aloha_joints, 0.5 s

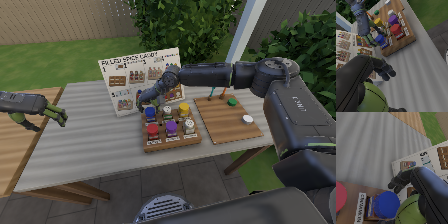R joints 90 27 -103 89 96 -41 -9, 510 -3 100, -1 -1 -100, 38 92 -1, 60, tips 15 9 125, 24 84 126, 6 84 125, -10 40 66, -21 39 60. L joints 75 76 -65 98 120 -82 -58, 412 333 211, -1 0 -100, -17 99 0, 61, tips 15 -9 125, 24 -85 126, 6 -85 125, -10 -40 66, -21 -39 60. Torso joints 455. Base. Head -11 50. Camera 99 -12 571, 63 -12 -77, -19 -98 0
[1.317, 1.329, -1.129, 1.718, 2.087, -1.430, -1.009, 0.63, 0.015, -0.009, 0.125, 0.024, -0.085, 0.126, 0.006, -0.085, 0.125, -0.010, -0.040, 0.066, -0.021, -0.039, 0.060, 1.579, 0.478, -1.801, 1.559, 1.677, -0.712, -0.149, 0.62, 0.015, 0.009, 0.125, 0.024, 0.084, 0.126, 0.006, 0.084, 0.125, -0.010, 0.040, 0.066, -0.021, 0.039, 0.060, 0.455, 0.000, 0.000, 0.000, -0.190, 0.873]

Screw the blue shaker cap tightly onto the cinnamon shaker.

[1.316, 1.330, -1.129, 1.717, 2.088, -1.429, -1.011, 0.64, 0.015, -0.008, 0.125, 0.024, -0.085, 0.126, 0.006, -0.086, 0.125, -0.010, -0.041, 0.065, -0.021, -0.039, 0.060, 1.379, 0.255, -1.441, 1.042, 1.995, -1.371, -1.330, 0.62, 0.015, 0.009, 0.125, 0.024, 0.085, 0.125, 0.006, 0.085, 0.126, -0.010, 0.040, 0.066, -0.021, 0.039, 0.060, 0.455, 0.000, 0.000, 0.000, -0.187, 0.873]
